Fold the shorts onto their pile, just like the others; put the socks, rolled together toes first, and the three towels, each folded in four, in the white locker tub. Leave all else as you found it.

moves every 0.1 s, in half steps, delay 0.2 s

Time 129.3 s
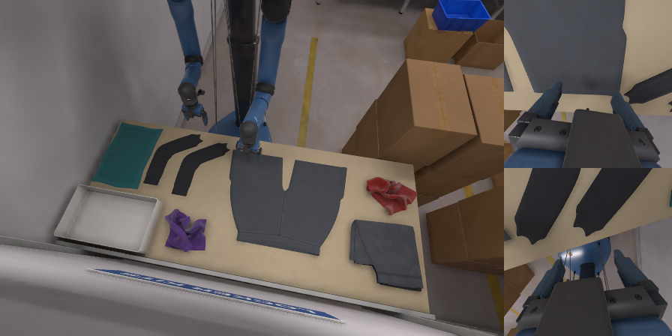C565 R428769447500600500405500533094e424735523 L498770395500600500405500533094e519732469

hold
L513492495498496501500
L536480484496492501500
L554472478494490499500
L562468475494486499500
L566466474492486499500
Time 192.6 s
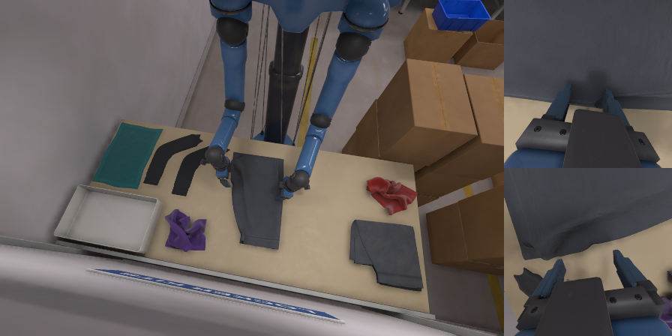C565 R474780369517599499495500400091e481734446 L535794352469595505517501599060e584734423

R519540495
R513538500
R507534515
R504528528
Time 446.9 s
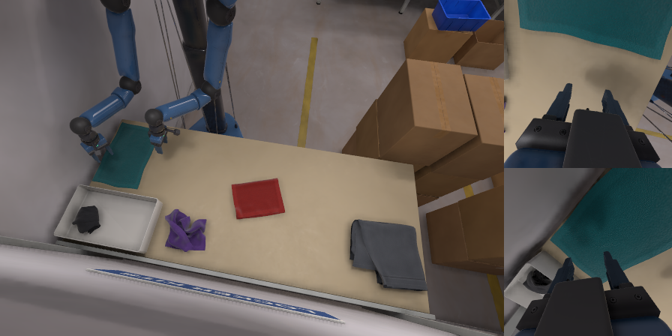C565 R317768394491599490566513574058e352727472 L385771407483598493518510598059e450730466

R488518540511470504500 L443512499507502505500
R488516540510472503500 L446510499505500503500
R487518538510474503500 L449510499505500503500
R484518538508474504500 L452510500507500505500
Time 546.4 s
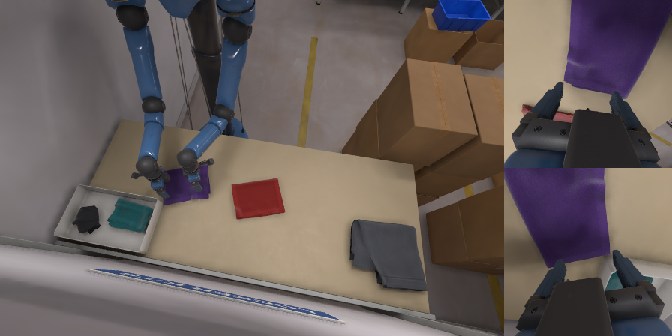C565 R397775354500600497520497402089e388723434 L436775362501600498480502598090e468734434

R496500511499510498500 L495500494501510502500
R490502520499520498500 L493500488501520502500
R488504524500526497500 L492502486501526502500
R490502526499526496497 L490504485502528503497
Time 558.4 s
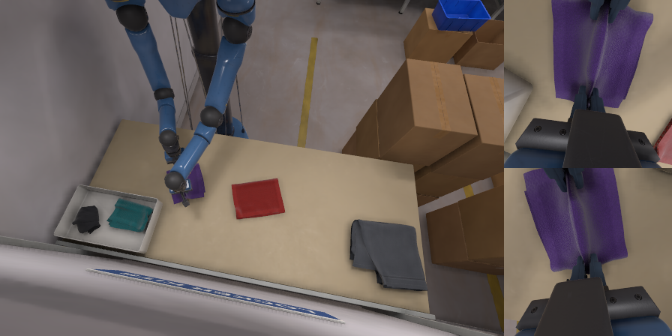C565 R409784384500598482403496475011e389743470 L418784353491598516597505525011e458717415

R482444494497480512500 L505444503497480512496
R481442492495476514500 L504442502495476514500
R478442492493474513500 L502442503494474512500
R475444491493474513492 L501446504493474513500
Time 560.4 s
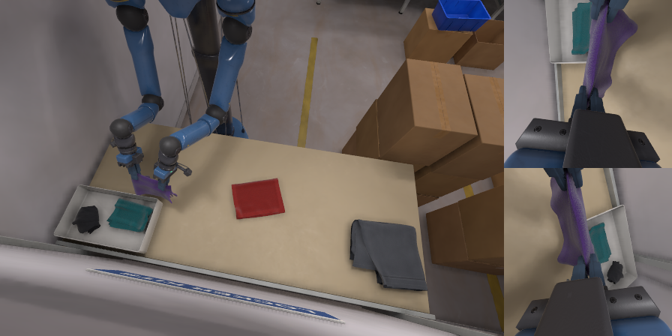C565 R375743352498585448468450419010e380735451 L405743341466585461532550580010e461728427

R466500450492486503500 L472500464492488503500
R469500451492488503500 L472500461491488502500
R470502452491490502500 L472502461491488502500
R470502452491492502500 L473502463492490503500
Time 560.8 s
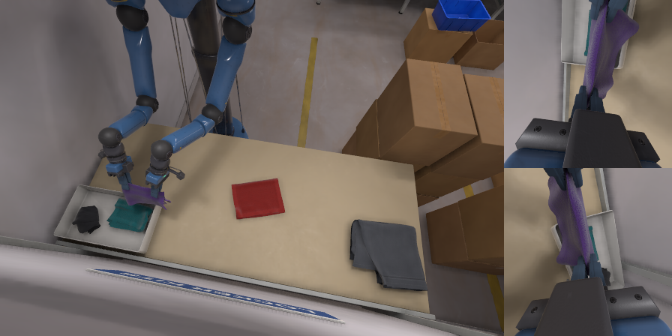C565 R367743341502582443478445420010e376732446 L398743333468582452523555580010e457724425

R470500455494492502500 L473500463494492502500
R472502458494494502500 L476502463494494502500
R475502461494496502500 L479502466494494502500
R486500475 L487500480
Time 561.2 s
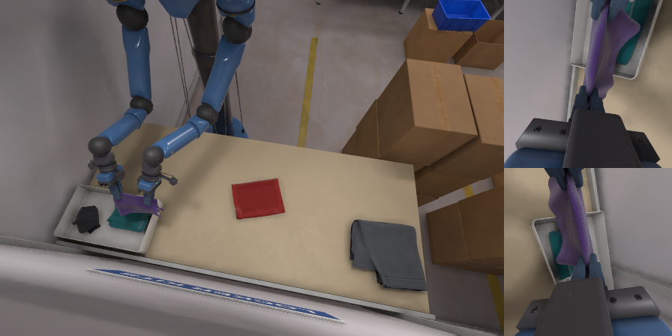C565 R360744330505579439483441421010e372727440 L392743324471579446517560579010e452719421

R495498494498498501500
hold
hold
R501500502
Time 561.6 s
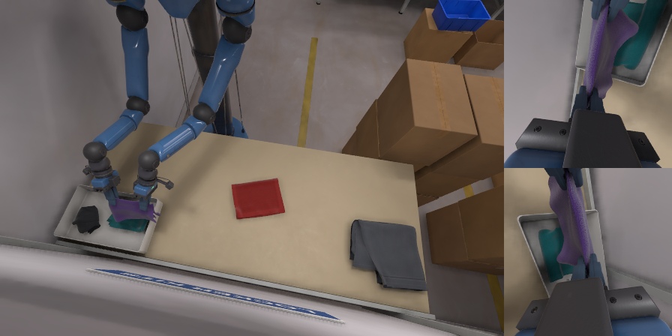C565 R358744326506578438485439422010e370724436 L390744320472578444515561578010e450715418

hold
B501499500
B505495500
B511489500
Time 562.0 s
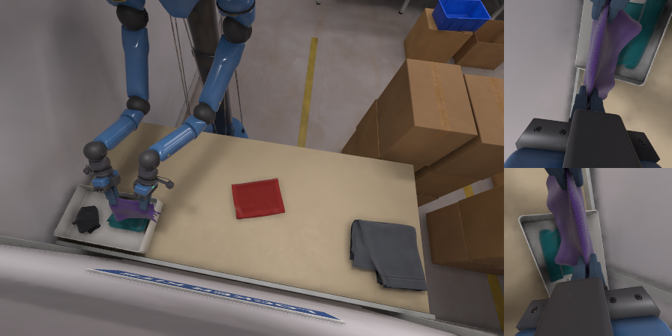C565 R358744326506578438485439422010e370724437 L390744320471578444515561578010e450715418

B517483500
B521479500
B525476500
B527474500
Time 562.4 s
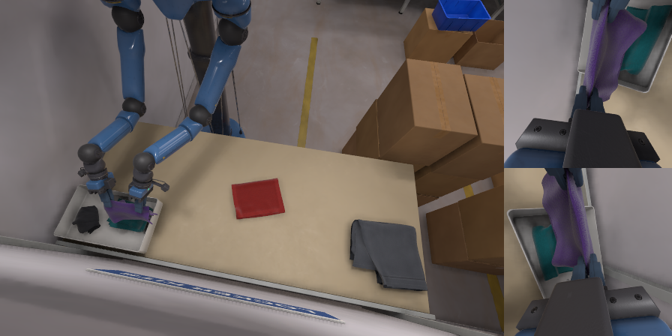C565 R352743322505578438485439422010e365724433 L384743316471578444514561578010e445715415

B526474500
B524477500
B520480500
B516485500
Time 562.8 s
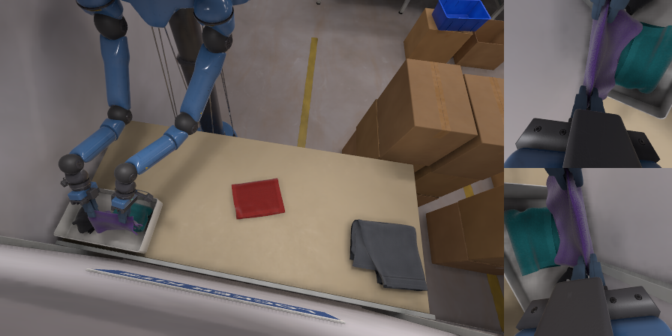C565 R338745312506578438485439422010e351724424 L369744306472578444515561578010e431715406

B510490500
B504496500
L505496503
hold
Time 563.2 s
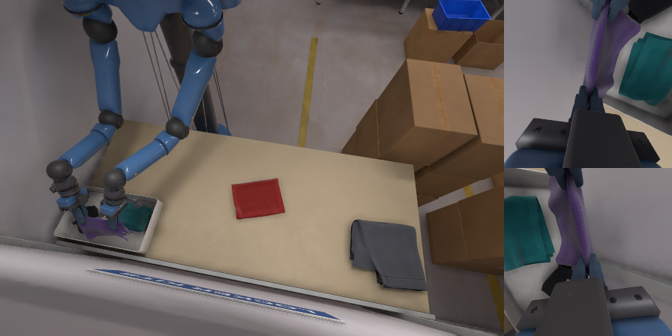C565 R330745307506578438485439422010e343724418 L362744301472578444515561578010e423715399

hold
hold
R496502498
hold
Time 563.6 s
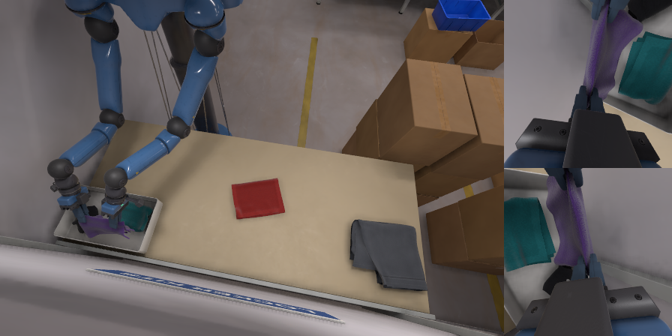C565 R332744308506578438485439422010e343724418 L363743302471578444514561578010e423715400

hold
hold
hold
R501498502500500500500 L501498502500500500500
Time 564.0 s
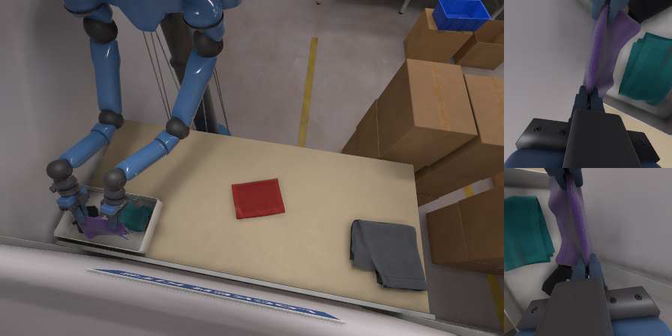C565 R331744307506578438485439422010e343724418 L363744302472578444515561578010e423715400

hold
hold
hold
hold
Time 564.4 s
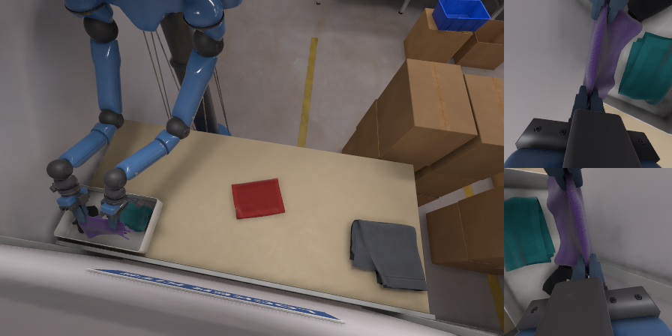C565 R331744307506578438485440422010e343724418 L363744302471578444515561578010e423715400

hold
hold
hold
R498516494496498501500 L498518494496498501500
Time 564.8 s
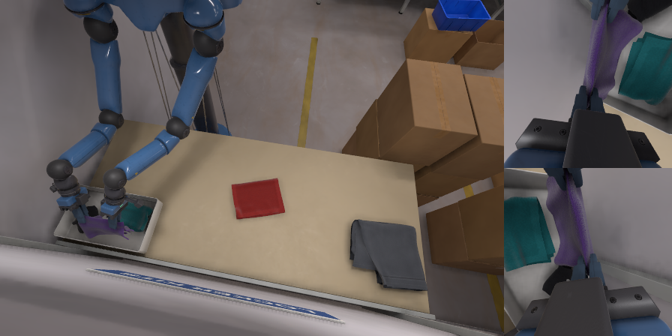C565 R331744307506578438485440422010e343724418 L363744302471578444515561578010e423715399

R497534490492498503500 L497536490493498501500
R497544490492498503500 L497546490
R499548493 L498548491496500501500
R500552497497500500500 L498550494
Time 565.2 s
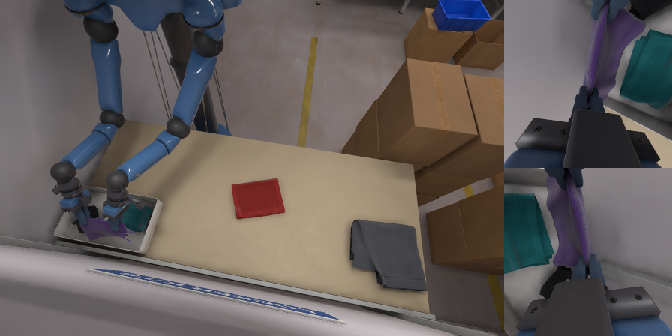C565 R331749306506577436486437424010e343725419 L362749300472577442514563576010e423716400

R502552499 L500552500498500501500
R500548500 L500548500
R500540500498502501500 L500540500
R500524503 L500522500
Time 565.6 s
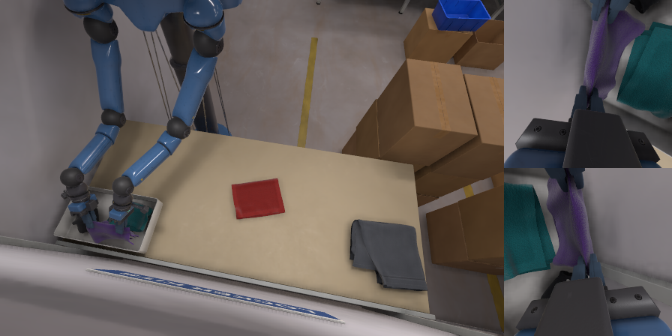C565 R331761305506576435486436424010e343726421 L362761299471576441514564576010e423716400

hold
hold
L501498502498500501500
R500498500
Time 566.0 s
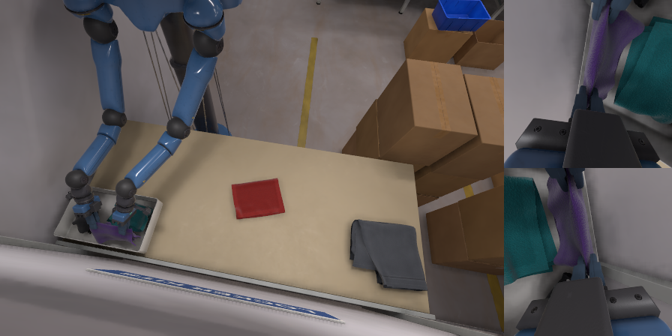C565 R331766305505575435486436425010e344727422 L362765299471576441514564576010e423716400

hold
hold
L500498500
hold
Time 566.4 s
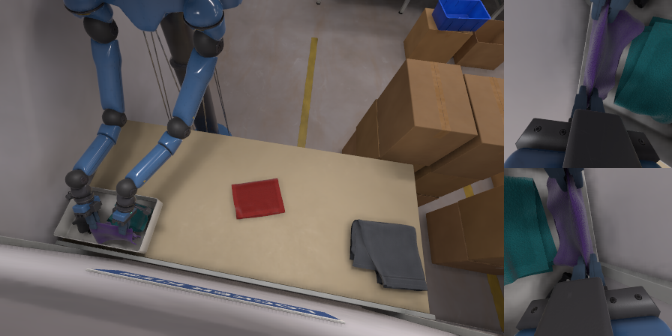C565 R331765305505575435486436425010e344727422 L362766299471575441514564575010e423716400

L500498500
hold
L500498500
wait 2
R502508509 L502506509
R504514518 L504514518
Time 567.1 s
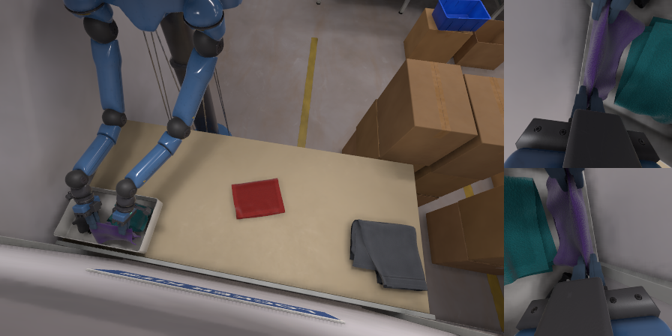C565 R331765305505575435486436425010e344727422 L362765299471575441514564575010e423716400

R505512526502498499500 L504514528502500499500
R506504533504498499500 L506506533504500499500
R508504539507500499500 L508504539507500499500
R509504541510500500500 L509504541510500500500
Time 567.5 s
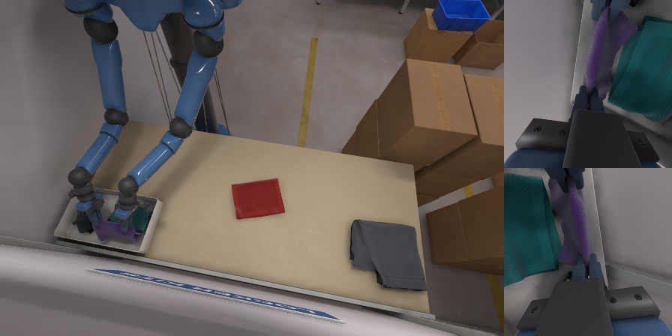C565 R331768309506576436486437424010e344729425 L363768303471576442515563576010e424719403

R508506542512500499500 L509506541513500497500
R508510542513500497500 L506510541513500497500
R507514538516500498500 L505512539516500498500
R507514535518500496500 L506514536518500496500
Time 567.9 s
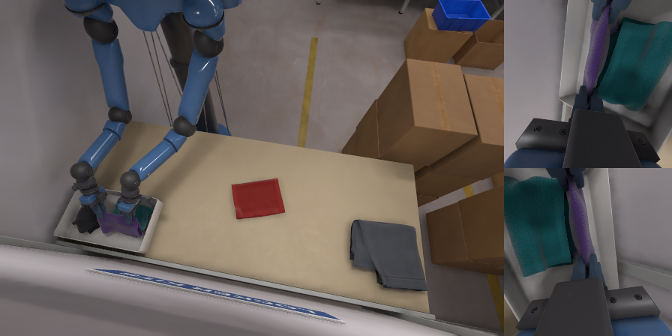C565 R333769319506581441485443419010e345733430 L365769312472581448515557581010e427724408

R506514531519498495500 L506516531518500496500
R504514525518498496500 L505516526518500496500
R503510513512500499500 L504510515513500497500
hold
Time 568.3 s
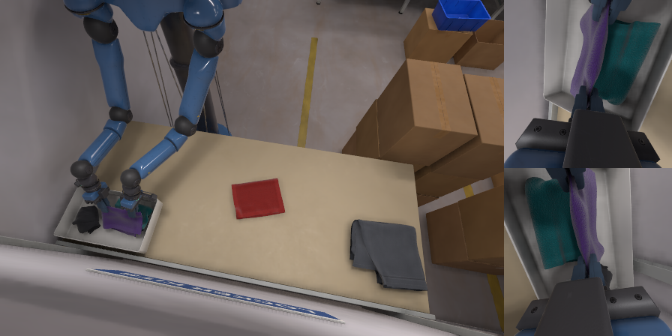C565 R335772326509587452484454413010e346734432 L366772320474587459517546587010e427726409

R501500502503500500500
hold
R501498502502500499500
hold
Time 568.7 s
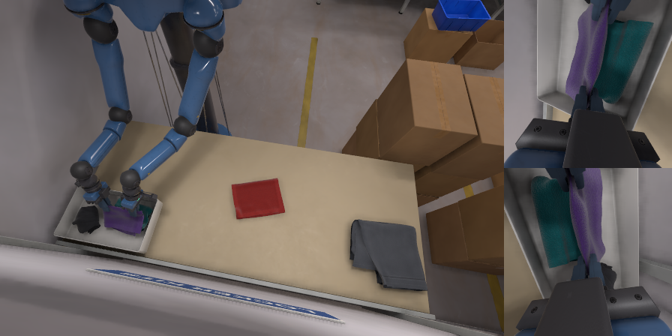C565 R335773327509589456484457411010e345734431 L366773321475589462517543589010e427725409

hold
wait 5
R500502503503500500500 L500500503503500500500
R500510510509500498500 L503508510509500498500
R504518518518500496500 L505518519518500496500
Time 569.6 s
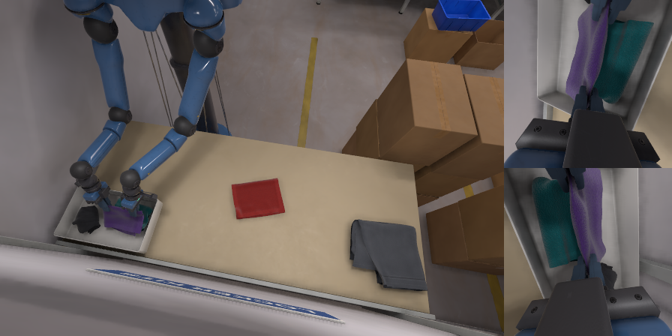C565 R335773327509589456483458411010e345733431 L366773321475589462517543589010e427725409

R504522522522500496500 L504524522522500496500
R504526522525500496500 L504526522525500496500
R503528520526500495500 L503528520526500495500
R504526518526500495500 L502526516526500495500
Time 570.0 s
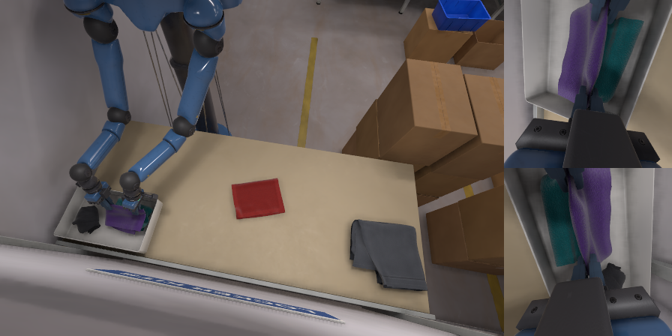C565 R336777330511593466482468407009e345732428 L367777324477593472518532593010e426723407

R501526514525500496500 L503526513525500496500
R502522509520500497500 L503522510520500497500
R502512506512500499500 L502512506
L501502502504500499500
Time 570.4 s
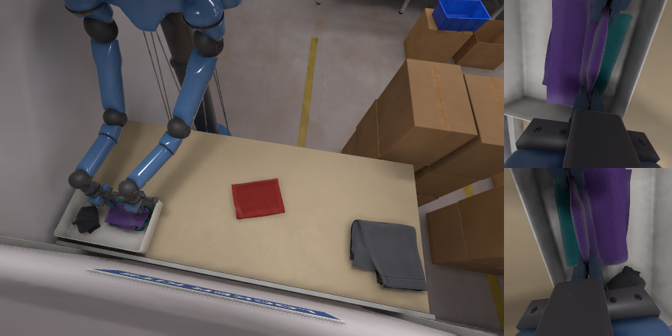C565 R336783334515598484482487403009e344727422 L367783328480598490519514597010e423716400

R500500503
hold
hold
R500502503502500499510 L501502504502500499510
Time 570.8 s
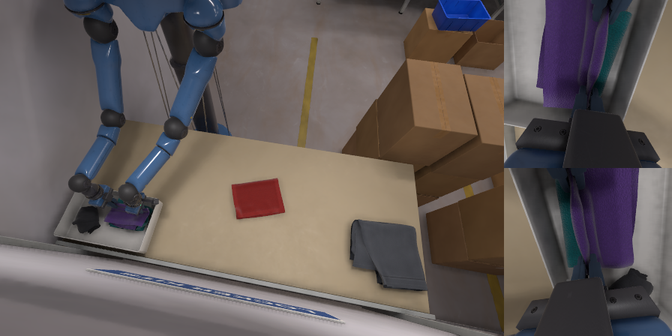C565 R336785335516598488482491402009e343726420 L368785329481598495519508598010e422712397

R501502507504500499514 L501502507504500499515
R502500509507500499500 L502500509507500499500
R502498509509500498520 L502498509509500498511
R502498509509500498500 L503496508506500498500
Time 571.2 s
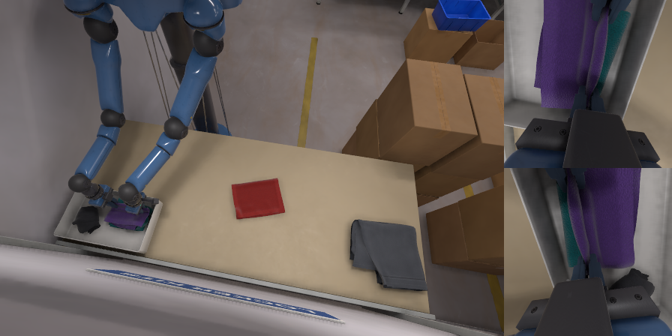C565 R336785335516598489482492402009e343726420 L368785329481598496519507598019e422712397

R501498507507500499511 L502496506504500499500
R501498504503500500500 L501498504
R501494502 L500494503
R501482502 L500482503
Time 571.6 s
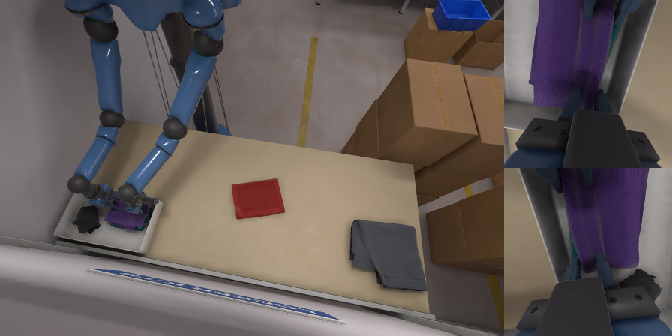C565 R337785337517598495481498402031e343724418 L368785331482598501519502598030e421711396

R501468502 L500468503500500500503
R500458500 L501460502
R501454502498500501503 L501454502500500500505
R500450503497500500500 L501450502497500500500
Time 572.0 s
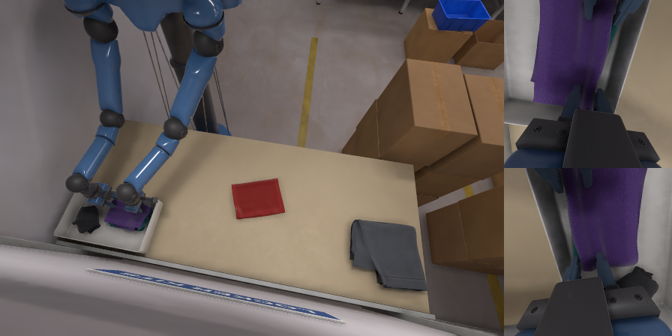C565 R337781338517598495481498402031e343725419 L368781331482598501519502598030e422712397

R501450504497500500506 L501450504496500501500
R501452504496500501500 L499452506496500501500
R502454506494500502500 L501454507496500501505
R502458509494500502500 L502458509493500501500
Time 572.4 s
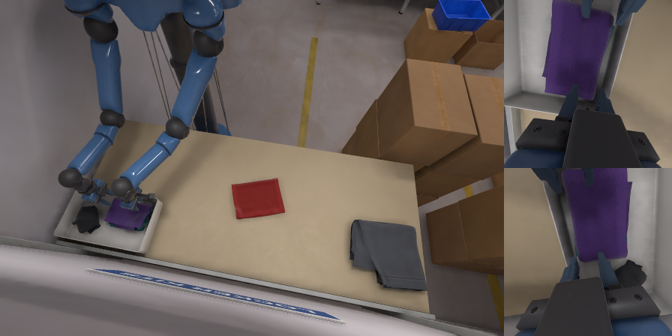C565 R337770338516598493481496402037e343725419 L368770332482598499519504598035e423715399

R502466509496500501500 L502466506
R501480504497500500500 L501480504498500501500
R500494500499500498503
L500500500500500500500
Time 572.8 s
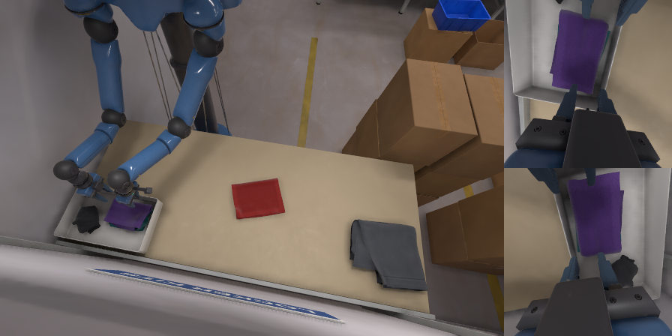C565 R337761340515598489481491402037e344727421 L369761333481598495519508598040e423717401

hold
hold
hold
hold
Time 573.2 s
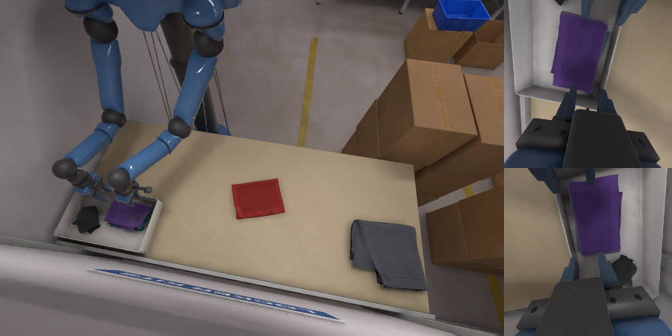C565 R337760339516598488481491402040e343727421 L369760333481598495519509598040e424718402

L500500500 B500501500
B499506500
B498514500
B498521500
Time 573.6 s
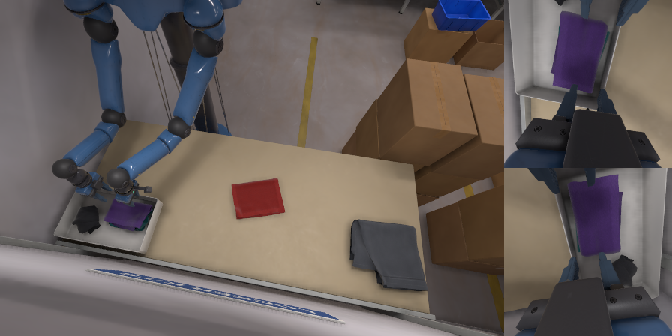C565 R337760340516598488481491402040e344727421 L369760333481598495519509598040e424718401

B497527500
B496534500
B495540500
B494544500
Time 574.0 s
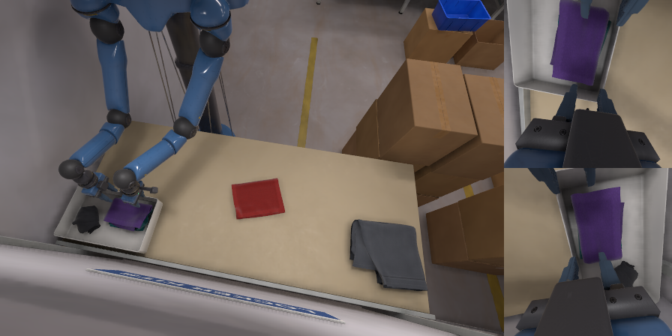C565 R345760339516598488481491402040e352727420 L377760333481598495519509598040e432718401

B494548500
B493553500
B493556500
B493559500
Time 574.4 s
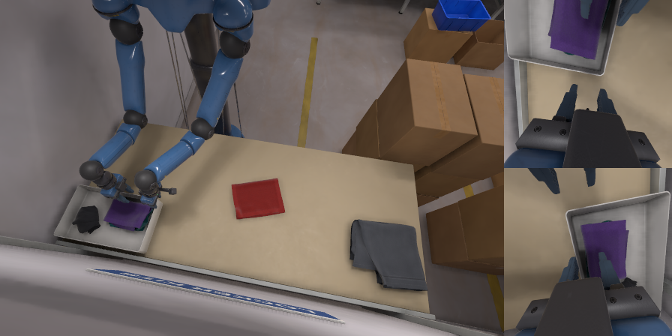C565 R365760338516598488481491402040e372727419 L396760332481598495519509598040e452718400

B493561500
B492562500
B492563500
B492563500
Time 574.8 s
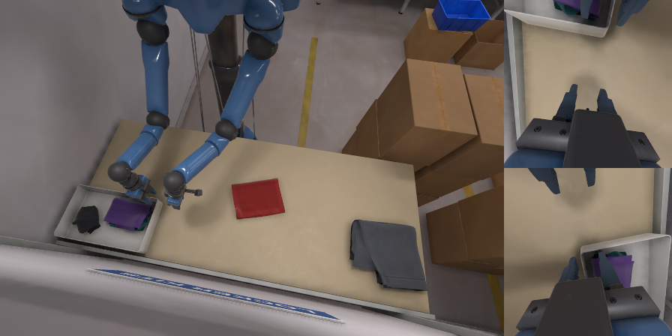C565 R392760336516598488481491402040e398727418 L423760330481598495519509598040e478718398

B492561500
B492559500
B493556500
B494553500
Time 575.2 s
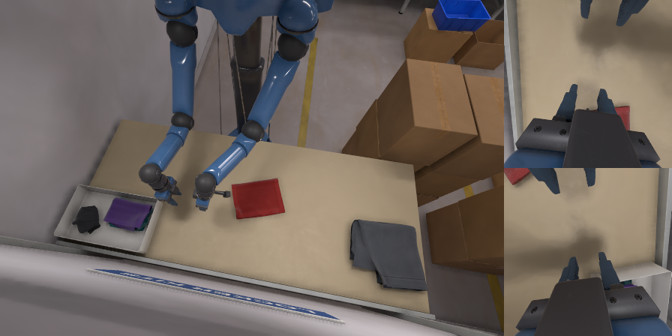C565 R420760334516598488481491402040e426727416 L452760328481598495519509598040e506718396

B494549500
B494545500
B495540500
B496534500
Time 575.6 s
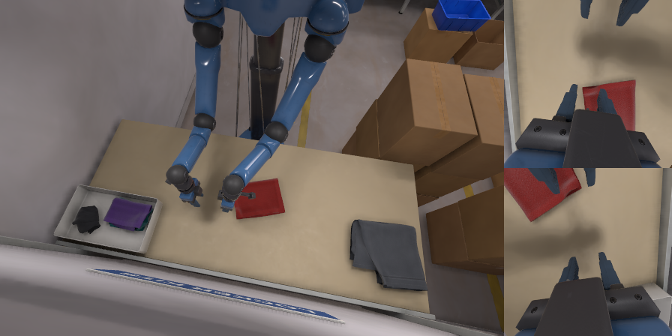C565 R445760333515598488481491402040e451727414 L476760326481598495519509598040e531718395

B497527500
B497521500
B498514500
B499507500
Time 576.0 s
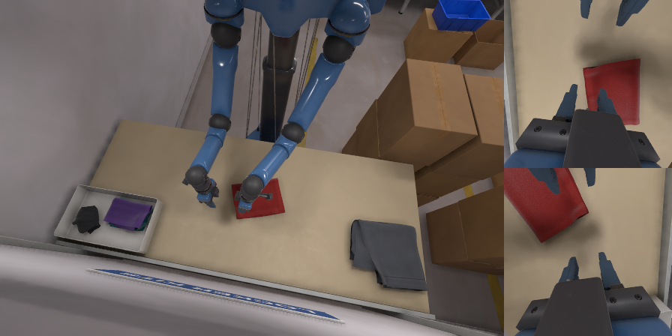C565 R461760332515598488481491402040e466727413 L492760326481598495519509598040e546718394

hold
hold
R509504511500510500503 L508504501500510500503
R524508522502520499505 L520508500502520499506
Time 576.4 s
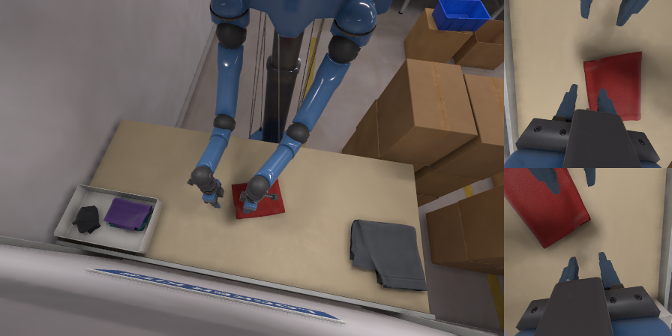C565 R464760331515598488481491402040e470727413 L496760325481598495519509598040e550718393

R534510527503524500500 L528510501502524499500
R535510528503524500508 L528510501502524499509
R533514530502526499500 L527514502502526499500
R535514531502528499504 L523514500502528499503
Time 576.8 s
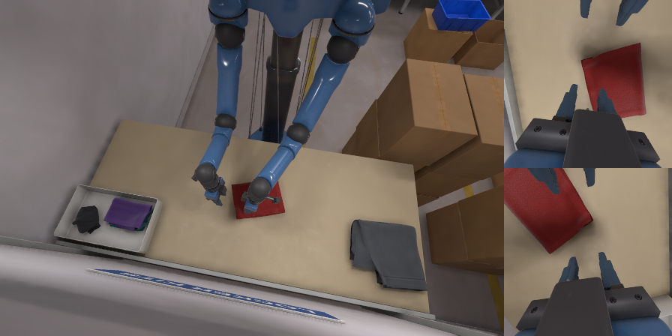C565 R468762335514598487469492405040e473730417 L499762325481598498531508595040e552718393

R536516533502530499500 L521514501502530499500
R537516534502532499503 L521514501502532499504
R539518533502532499500 L520518502502532499500
R540518532503532498503 L518518504502532499503
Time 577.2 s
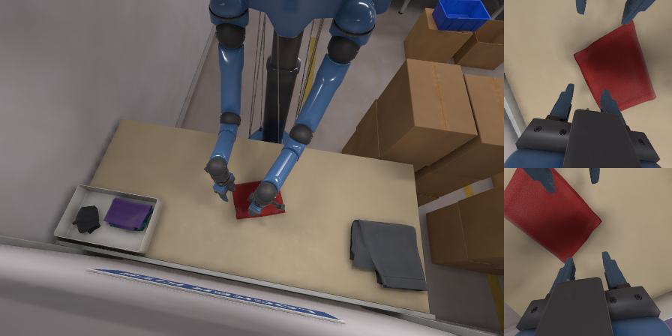C565 R476765342512598485450493414052e477735425 L504765325482598503550506586052e555719392

R540518532503532498500 L517516505503532498500
R537518532503532498504 L514516505503532498503
R537518532502532496500 L509518505503532498500
R539518530502532496500 L509520508502532496503
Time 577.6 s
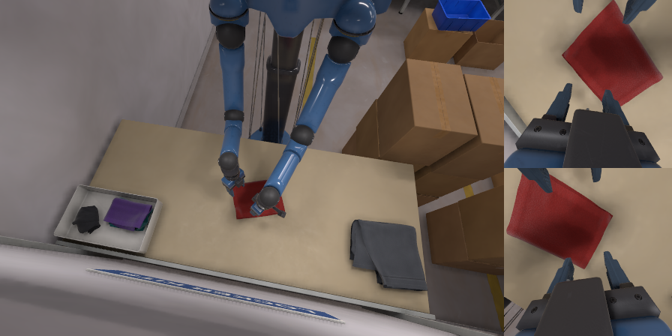C565 R485769349509598484429495429058e481739433 L508769326485598509570504571059e555718390

R538520529503532498500 L507520509502532496500
R535520526502530496505 L505520509500532497503
R536522523502530496500 L503520508500530497500
R534524521502528499500 L503522508502528499500
